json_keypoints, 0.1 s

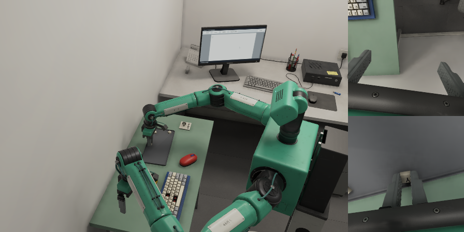R 750 -137 27, 0 0 -100, -15 99 0, 15. L 520 430 272, 0 0 -100, 0 100 0, 110. Base. Camera 34 1175 1317, 32 -74 -59, -90 -43 4
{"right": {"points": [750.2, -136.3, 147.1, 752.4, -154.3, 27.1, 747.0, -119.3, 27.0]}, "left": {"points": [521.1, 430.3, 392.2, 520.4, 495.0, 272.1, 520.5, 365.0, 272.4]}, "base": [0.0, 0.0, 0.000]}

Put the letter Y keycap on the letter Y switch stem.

{"right": {"points": [744.3, -129.4, 170.1, 745.4, -139.8, 50.1, 742.3, -120.0, 50.1]}, "left": {"points": [520.3, 430.3, 392.7, 519.8, 495.1, 272.6, 519.9, 365.1, 272.8]}, "base": [-0.1, -0.1, 0.000]}
